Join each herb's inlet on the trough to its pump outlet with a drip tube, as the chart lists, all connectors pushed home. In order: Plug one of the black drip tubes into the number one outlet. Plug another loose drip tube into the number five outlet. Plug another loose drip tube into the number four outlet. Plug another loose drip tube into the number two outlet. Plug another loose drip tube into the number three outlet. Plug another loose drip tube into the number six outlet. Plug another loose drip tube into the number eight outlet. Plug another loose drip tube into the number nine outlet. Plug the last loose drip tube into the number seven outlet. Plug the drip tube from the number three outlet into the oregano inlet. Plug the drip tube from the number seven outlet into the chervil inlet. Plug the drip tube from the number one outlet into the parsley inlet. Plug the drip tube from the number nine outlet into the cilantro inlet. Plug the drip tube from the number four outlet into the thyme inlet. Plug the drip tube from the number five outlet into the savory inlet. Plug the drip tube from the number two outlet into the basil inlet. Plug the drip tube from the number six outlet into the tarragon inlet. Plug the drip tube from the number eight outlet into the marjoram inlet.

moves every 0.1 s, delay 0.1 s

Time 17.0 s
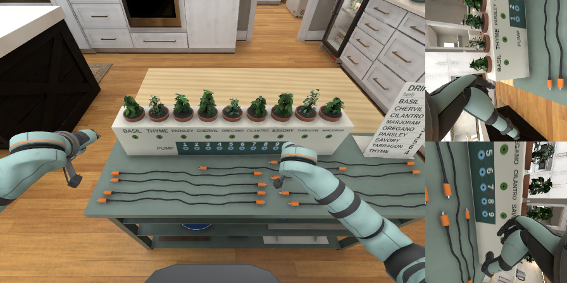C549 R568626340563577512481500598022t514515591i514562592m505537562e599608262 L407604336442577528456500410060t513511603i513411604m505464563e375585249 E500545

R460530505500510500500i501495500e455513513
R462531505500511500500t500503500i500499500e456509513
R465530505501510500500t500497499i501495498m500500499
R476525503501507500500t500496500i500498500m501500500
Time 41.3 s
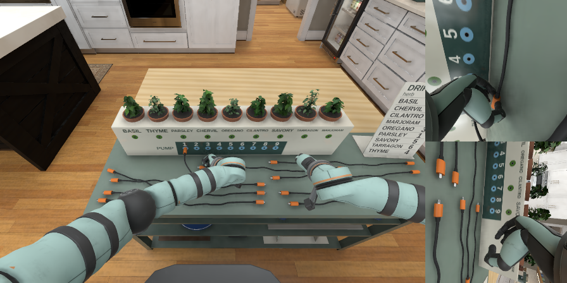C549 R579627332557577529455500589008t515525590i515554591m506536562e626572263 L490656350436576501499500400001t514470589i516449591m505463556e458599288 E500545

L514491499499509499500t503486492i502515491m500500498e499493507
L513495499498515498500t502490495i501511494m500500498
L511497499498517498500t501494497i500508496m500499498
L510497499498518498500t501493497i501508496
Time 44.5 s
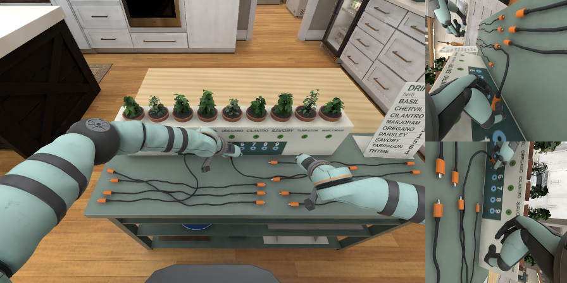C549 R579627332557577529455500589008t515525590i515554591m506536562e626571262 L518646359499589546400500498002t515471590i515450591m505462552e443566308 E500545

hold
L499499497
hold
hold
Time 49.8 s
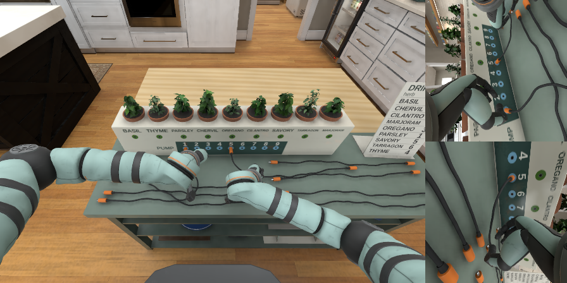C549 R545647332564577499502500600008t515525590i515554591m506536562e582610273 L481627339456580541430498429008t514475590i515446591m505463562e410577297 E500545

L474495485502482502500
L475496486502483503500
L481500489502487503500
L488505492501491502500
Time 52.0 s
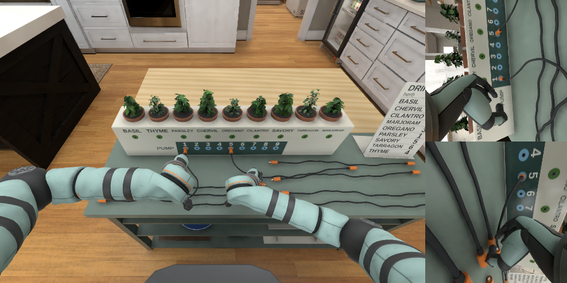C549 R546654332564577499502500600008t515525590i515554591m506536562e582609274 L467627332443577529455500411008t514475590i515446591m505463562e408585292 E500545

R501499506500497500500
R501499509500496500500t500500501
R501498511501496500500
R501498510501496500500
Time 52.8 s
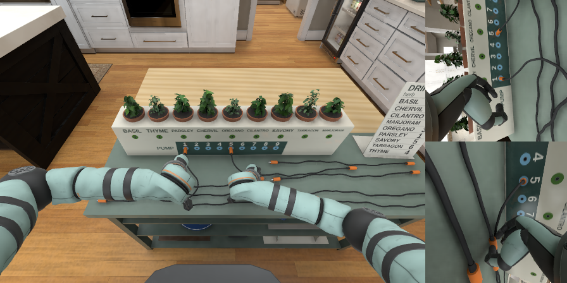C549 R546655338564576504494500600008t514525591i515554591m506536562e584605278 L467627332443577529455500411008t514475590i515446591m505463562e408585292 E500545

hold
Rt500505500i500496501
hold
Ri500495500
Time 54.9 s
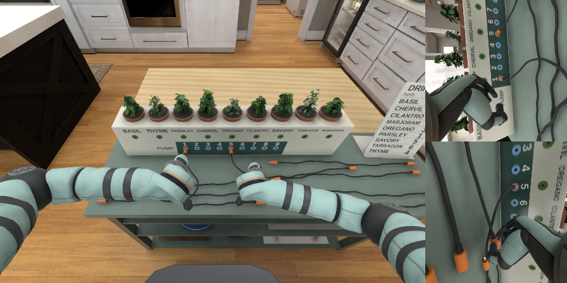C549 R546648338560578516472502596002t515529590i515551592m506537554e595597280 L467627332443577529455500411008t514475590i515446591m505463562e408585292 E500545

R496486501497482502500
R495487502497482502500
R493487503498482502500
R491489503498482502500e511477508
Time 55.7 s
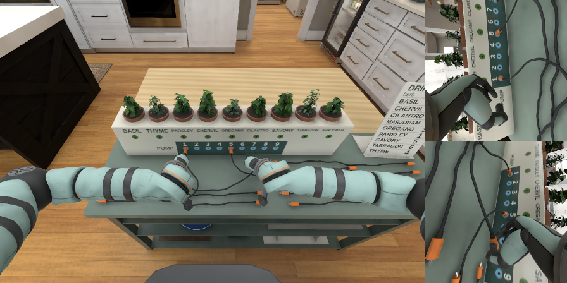C549 R539640341540583539425505567002t515529590i515550592m506537553e606579285 L467627332443577529455500411008t514475590i515446591m505463562e408585292 E500545

R487497504498482502500
R487497504498481502500
R487498504497482503500
R487498504497482503500
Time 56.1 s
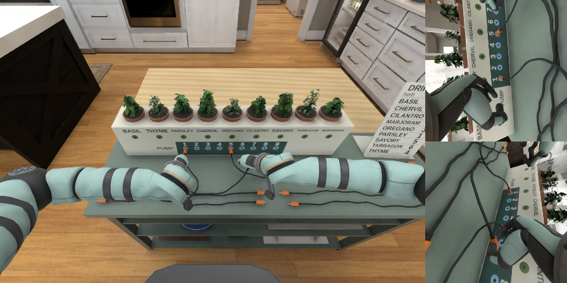C549 R533639344525585546410504543002t515529590i515550592m506537553e606573288 L467627332443577529455500411008t514475590i515446591m505463562e408585292 E500545

R488498504498482502500
R488498504498482502500
R487498503497482502500e485471520
R482498506498484502500
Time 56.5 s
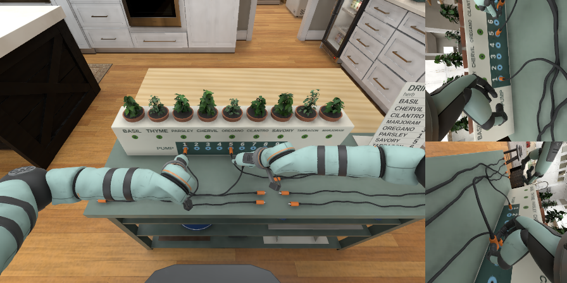C549 R527639346510587547401502517002t515529590i515550592m506537553e602563295 L467627332443577529455500411008t514475590i515446591m505463562e408585292 E500545

R474497510498488502500
R466500515499493501500
R461506521
R467511521
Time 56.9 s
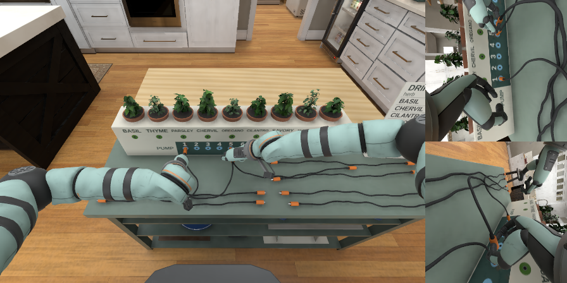C549 R514640352501588547400500502002t515529591i515550592m506537553e586558304 L467627332443577529455500411008t514475590i515446591m505463562e408585292 E500545

R483513517500500500500
R495510510
R500503503
hold
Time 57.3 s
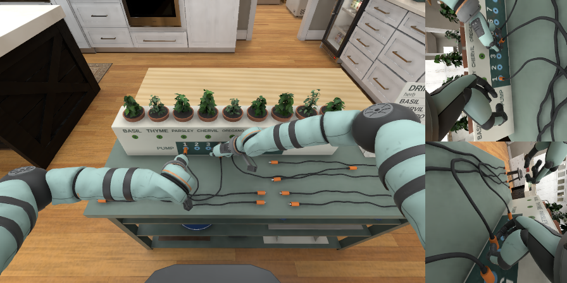C549 R508645359500589546400500501002t515529591i515550592m506537553e576557307 L467627332443577529455500411008t514475590i515446591m505463562e408585292 E500545

R501499498
hold
hold
R499497500
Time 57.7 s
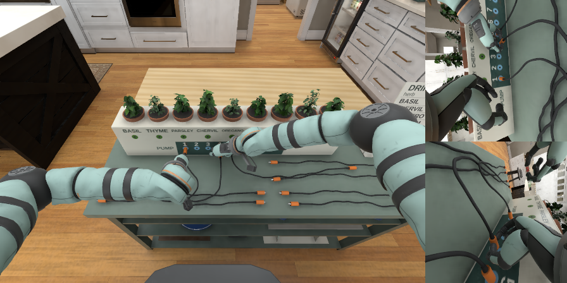C549 R508645359500589547400500501002t515529591i515550592m506537553e576557308 L467627332443577529455500411008t514475590i515446591m505463562e408585292 E500545

R499495502
R499495502
R500497503
R500498503
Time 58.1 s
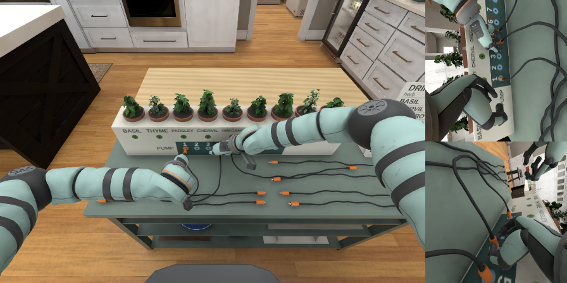C549 R507644360500589546400500501002t515529591i515550592m506537553e573555308 L467627332443577529455500411008t514475590i515446591m505463562e408585292 E500545

R500498503501499500500
R500500502503496500500
R501500502505494500500
R501500501504495500500
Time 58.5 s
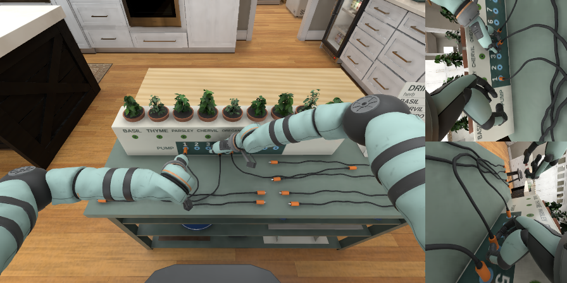C549 R507644362498587549400500497003t516529591i515550592m506537553e571554309 L467627332443577529455500411008t514475590i515446591m505463562e408585292 E500545

hold
Rt501518488i504483489m500501499
hold
hold
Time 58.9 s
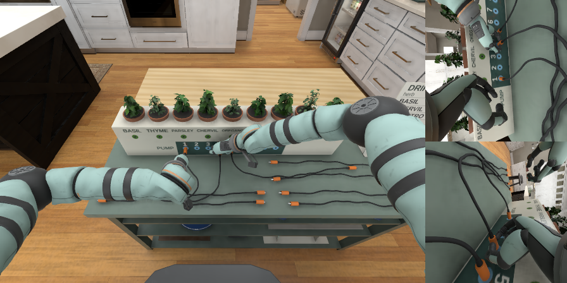C549 R507644362497586551400500494003t517529591i515550592m506538553e571555309 L467627332443577529455500411008t514475590i515446591m505463562e408585292 E500545

R501499501
R501498502
R501498503
R501498504500499500500
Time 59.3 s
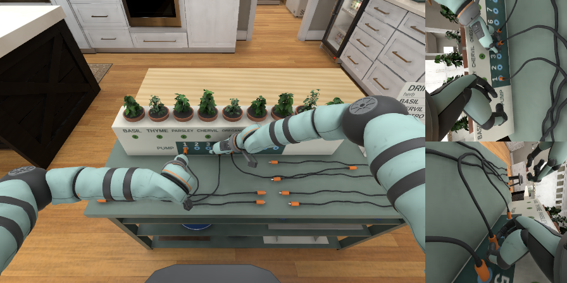C549 R507644363497586551400500494003t517529591i515550592m506538553e571554309 L467627332443577529455500411008t514475590i515446591m505463562e408585292 E500545

R501499505500498500500
R501499506500497500500
R501498507
R501498506501499499500t497518488i504483489
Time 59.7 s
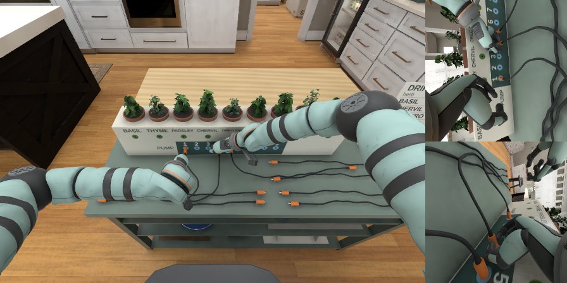C549 R507644364495586551400499491003t519529590i515550592m506538553e566552310 L467627332443577529455500411008t514475590i515446591m505463562e408585293 E500545

R501498505
hold
hold
hold
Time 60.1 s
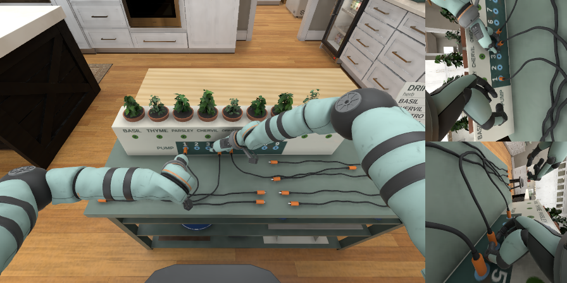C549 R507644365495586551401500490003t518529590i515550592m506538553e565551311 L467627332443577529455500411008t514475590i515446591m505463562e408585292 E500545

hold
R501499500t499514492i503486493
R501499498t499505498i501495498
Rt500499500i500501500
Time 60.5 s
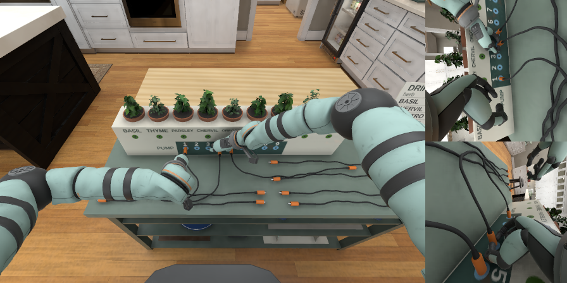C549 R507644365495586551401500490003t518529591i515550592m506538553e565552310 L467627332443577529455500411008t514475590i515446591m505463562e408585292 E500545

Rt500498500
Rt501497500i500502500
R500499498t500497500i499503500
R500500497500502501500t499495500i499506500m500500501
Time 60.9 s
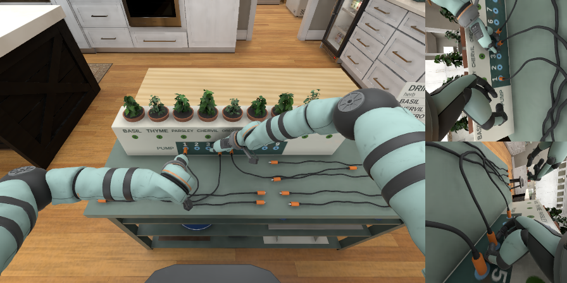C549 R507644365495586551400500490005t518527591i515551592m506538553e566552310 L467627332443577529455500411008t514475590i515446591m505463562e408585292 E500545

R499501495500503501500t498496500m500499505
R498502492501505500500t498497501i500503500
R500502492501506500500t498498500m500500505
R502501494501505500500t498499500i500499500m500500505
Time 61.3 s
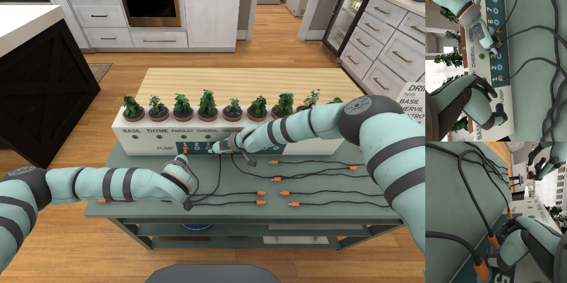C549 R507646363498586552400500496012t516523591i514557592m506537557e574559308 L467627332443577529455500411008t514475590i515446591m505463562e408585292 E500545

R501500496501503500500
Rm500499503
R501499498t500498500
hold
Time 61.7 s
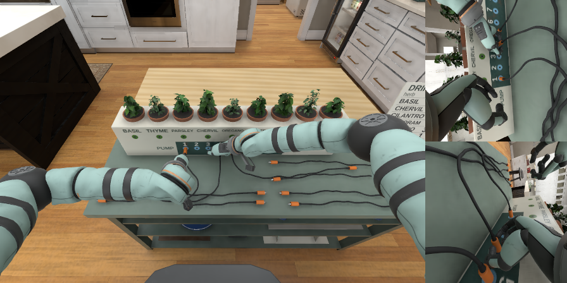C549 R507646362500585552400500500011t514524590i514556592m506537561e577563306 L467627332443577529455500411008t514475590i515446591m505463562e408585292 E500545

hold
R500499498502500501500t500497501
R501499499504500501500t501500501i501497500
Rt501503501i501494500
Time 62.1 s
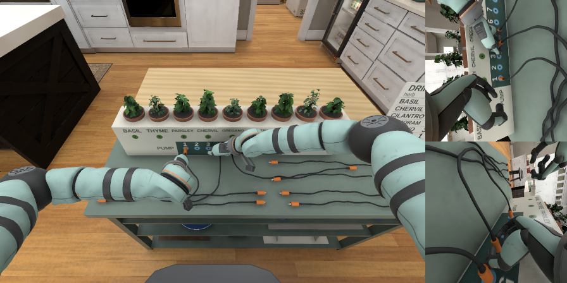C549 R507646362500584554400500500011t514523590i514556592m506536562e579566305 L467627332443577529455500411008t514475590i515446591m505463562e408585292 E500545

Rt501504500
Rt500503500i500494500
Rt500503500i500494500
Rt500501500i500499500
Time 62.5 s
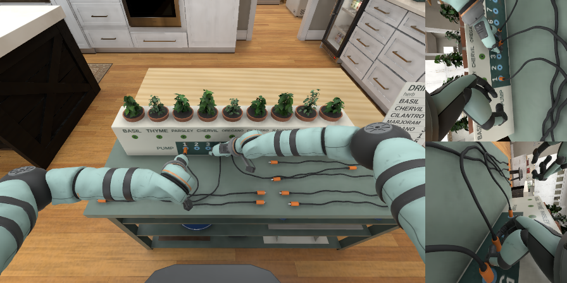C549 R507646362500583555400500500005t515526591i515550592m506536562e580567305 L467627332443577529455500411008t514475590i515446591m505463562e408585292 E500545

Rt500504497i501494496m500500499
Rt501511493i503488491m500500498
Rt502516490i504484488m500500497
Ri503485490m500500497
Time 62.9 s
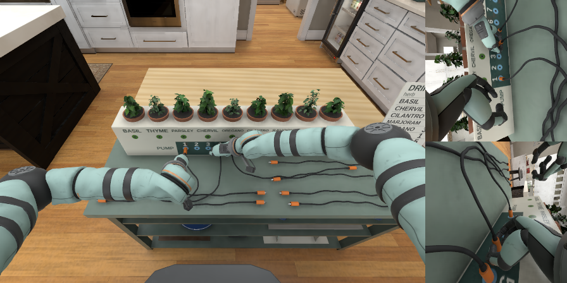C549 R507646362500583555400500500002t515527590i515548591m506536561e580567305 L467627332443577529455500411008t514475590i515446591m505463562e408585292 E500545

R500498498t502514494i503486493m500500497
Rt502509497i502491496m500500497
Rt501505499i501494498
Rm500500497
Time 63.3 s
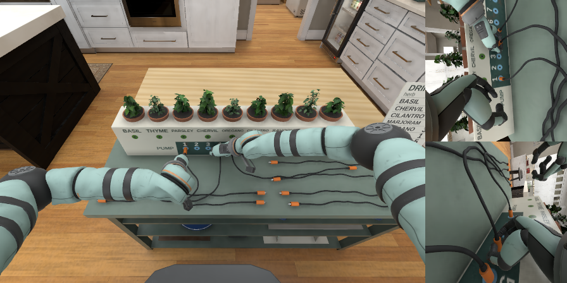C549 R507646362499583555400499500000t515529589i516547591m506536557e580567304 L467627332443577529455500411008t514475590i515446591m505463562e408585292 E500545

Ri501493496
Rm500500498
R500499499500499500500
Rt501507497m500501499
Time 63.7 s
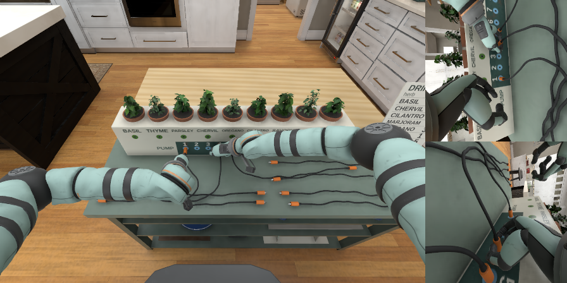C549 R507646362499583555400500500002t515528590i515547591m506536554e579566305 L467627332443577529455500411008t514475590i515446591m505463562e408585292 E500545

R499499499500497500500
R499499500500494500500t501508497i502492496m500501499
R501498501t501507497i502493496
R501497501500498499500t500509497i501491495
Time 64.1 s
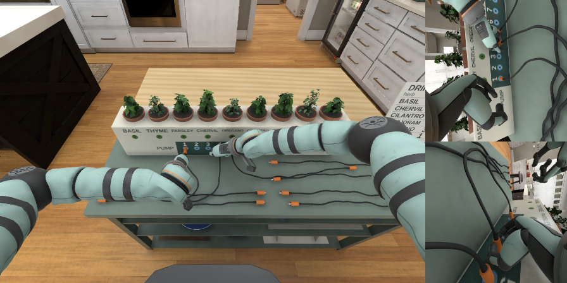C549 R507646362496583555400499494002t516528589i517547591m506538553e576562307 L467627332443577529455500411008t514475590i515446591m505463562e408585292 E500545

R500498500t500510496i501490494
R500498500500500500500t500512495i501488493
Rt501513494i503487492
Rt501514493i503486491
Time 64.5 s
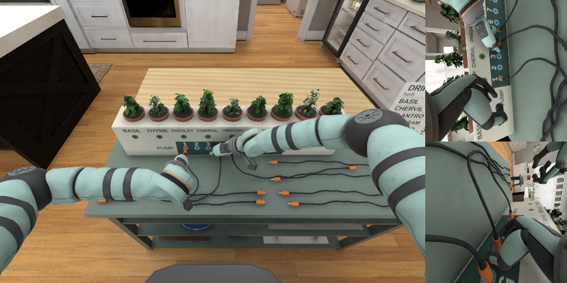C549 R507646363496583555400500493001t516528589i516546591m506538553e575561308 L467627332443577529455500411008t514475590i515446591m505463562e408585292 E500545

Rt500507497i501493496
R500498499t500499500i499500500
R500498498t500498500i500501500
Rt500498500i500502500 L500499499
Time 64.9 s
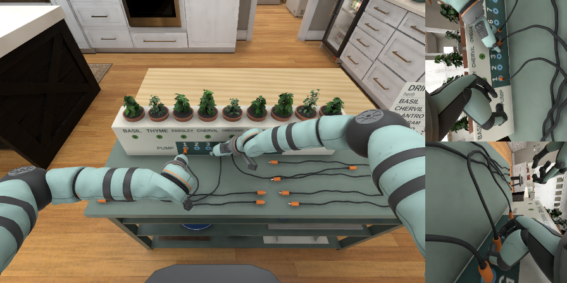C549 R507646362496583555400500493003t516527589i515548591m506538553e575561307 L467627332443577529455500411008t514475590i515446591m505463562e408585292 E500545

Rt500498500
Rt499497500i499503499
R500498497499503500500t498494501i498508500m500499504
R500498496497506500500t498494501m500500505
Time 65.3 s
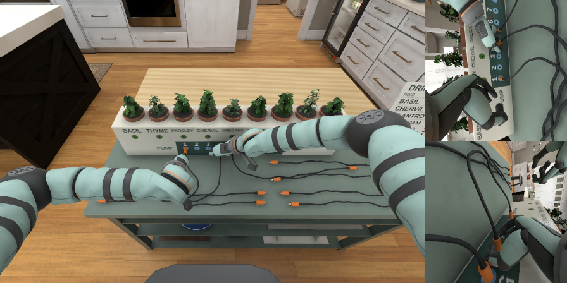C549 R507646362497584555400500495008t515524589i515552591m506537554e576562307 L467627332443577529455500411008t514475590i515446591m505463562e408585292 E500545

R501498497497506500500t498494502m500500505
Rt499494501i500501500m500500505
Rt499495501m500499504
Rt499495501m500499503
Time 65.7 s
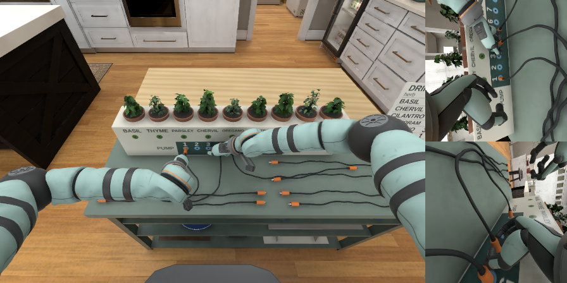C549 R507646362500585552400500500013t514521590i514556591m506537560e577563306 L467627332443577529455500411008t514475590i515446591m505463562e408585292 E500545

Rm500500502
R502499498502500500500t500495501e505509496
R503500497504499500500t500494501e511517492
R504499498504499500500t501501500i501495500
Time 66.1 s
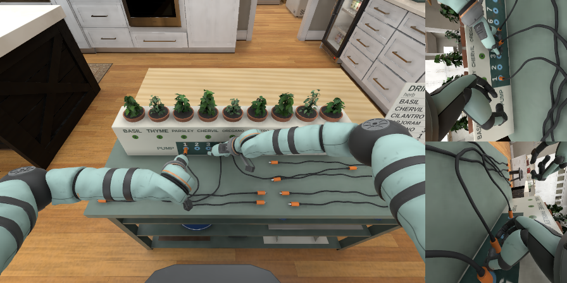C549 R507646361500584555400500499014t513520590i514556591m506537562e580567305 L467627332443577529455500411008t514475590i515446591m505463562e408585292 E500545

R504499499t501502500
Rt501502500
R502500499501500501500t500503500i500495500
Rt500503500i500495500
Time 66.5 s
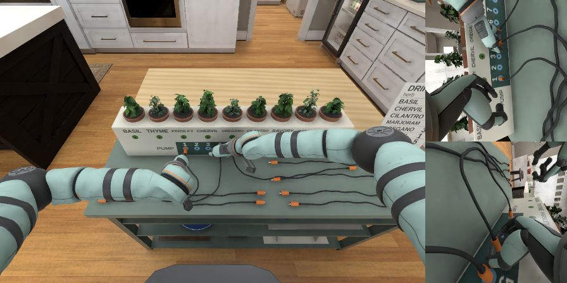C549 R508646362500583556400500499008t514524590i515551591m506537562e581569304 L467627332443577529455500411008t514475590i515446591m505463562e408585292 E500545

Rt501503500i499500500
Rt501503500i500502500
R500498498t501502499i501496498
Rt501509496i503488494m500500498
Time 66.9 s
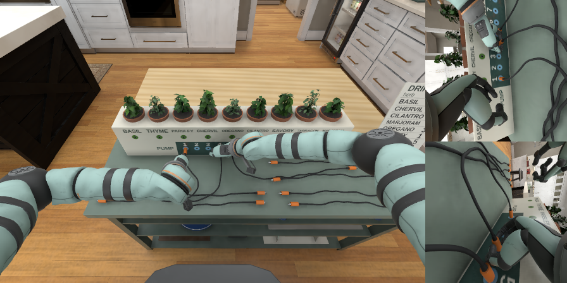C549 R508646362499582557400500499004t515527590i515550592m506537562e581570303 L467627332443577529455500411008t514475590i515446591m505463562e408585292 E500545

Rt501514492i503482489m500500497
Rt502516491i502484489
Rt502517491i500485491m500500497
Rt502514493i501488493m500500497
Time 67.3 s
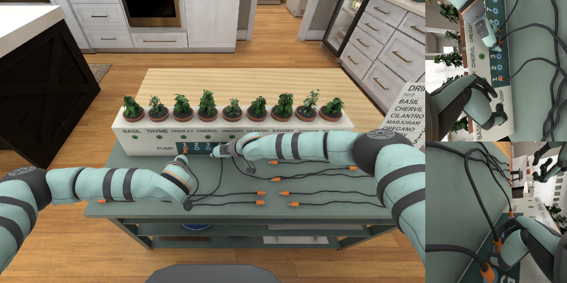C549 R507646361499582557400500499000t514528589i516546590m506537559e581570303 L467627332443577529455500411008t514475590i515446591m505463562e408585292 E500545

Rt502509496i501491496
Rt502507497i501492496m500500497
R500497497t502506498i501493497
R500493490500501500500m500500498
